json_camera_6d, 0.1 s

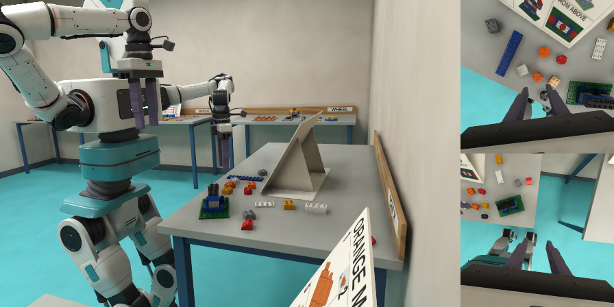R -226 -83 853, 5 97 22, -39 22 -89, 48. L -24 45 1224, 4 98 22, 25 20 -95, 48. Base. Camera 411, -5 -97 -22
{"right": {"position": [-0.226, -0.083, 0.853], "rotation": [0.919, 0.046, -0.392, -0.391, 0.225, -0.892], "gripper": 0.048}, "left": {"position": [-0.024, 0.045, 1.224], "rotation": [0.967, -0.096, 0.234, 0.249, 0.199, -0.948], "gripper": 0.048}, "base": [0.000, 0.000, 0.000]}

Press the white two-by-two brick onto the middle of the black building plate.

{"right": {"position": [-0.226, -0.083, 0.853], "rotation": [0.919, 0.044, -0.392, -0.391, 0.223, -0.893], "gripper": 0.048}, "left": {"position": [0.001, 0.059, 1.265], "rotation": [0.883, -0.146, 0.447, 0.467, 0.178, -0.866], "gripper": 0.048}, "base": [0.000, 0.000, 0.000]}
